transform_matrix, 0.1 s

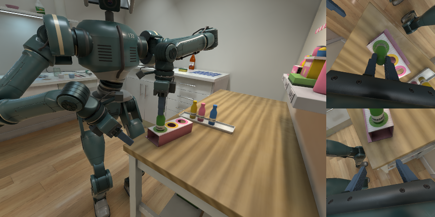R 376 -99 62, -1 62 -78, 100 3 1, 74. L 391 50 135, 0 -1 -100, -67 74 -1, 20. Base. Camera 795 -276 351, -72 59 -37, 61 79 7
right matrix: -0.027 1.000 -0.013 0.376 0.783 0.030 0.621 -0.099 0.621 0.006 -0.784 0.062; gripper: 0.074
left matrix: -0.739 -0.674 0.002 0.391 -0.674 0.739 -0.005 0.050 0.002 -0.005 -1.000 0.135; gripper: 0.020
base: 0.000 0.000 0.000

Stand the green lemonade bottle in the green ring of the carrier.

left matrix: -0.739 -0.674 0.002 0.391 -0.674 0.739 -0.006 0.050 0.003 -0.006 -1.000 0.112; gripper: 0.016
